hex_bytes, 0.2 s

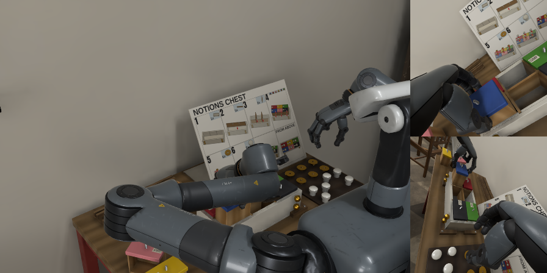R 371 728 1224, -2 100 -1, -100 -2 -7, 43, tips 17 17 124, 26 77 125, 6 77 124, -13 40 67. L 76 786 1029, 0 100 7, 62 5 -78, 52, tips 16 -12 123, 27 -80 125, 6 -80 125, -13 -42 58. Base. Camera 936, 0 50 87, 100 0 0

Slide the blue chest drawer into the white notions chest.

8008008008008008008C18008008008008008008008008008008008008147CF8277927A37FE9C0800800800800800800800800800800800800800800800
